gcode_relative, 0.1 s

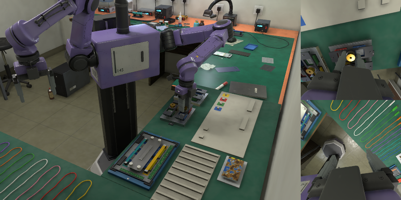R 365 -459 1090, 0 0 -100, 0 -100 0, 94. L 395 148 858, 0 0 -100, 22 -98 0, 31. Base. Camera 1260 -489 1563, -75 40 -53, 47 88 -1

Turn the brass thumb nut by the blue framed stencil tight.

T2 G91 G1 X0.0 Y0.0 Z0.0 A0.0 B0.0 C8.8 S31.2
